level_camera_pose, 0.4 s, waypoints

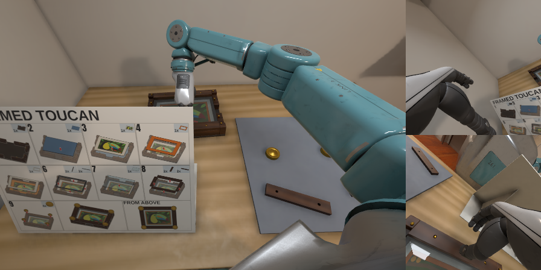R -43 360 382, 1 100 -1, -7 -1 -100, 42, tips 15 18 124, 24 75 125, 7 75 125. L -297 -24 77, -15 95 27, 44 31 -84, 96, tips 15 12 123, 21 -106 124, 4 -106 125. Base. Head -28 49. Camera 458, 0 75 66, 100 0 0
R489590346501600499493499400042t500500500i500500500m500500500 L426494269485595527544531416096t500500500i500500500m500500500 B500500500 E500500

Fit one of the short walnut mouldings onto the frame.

B502517479
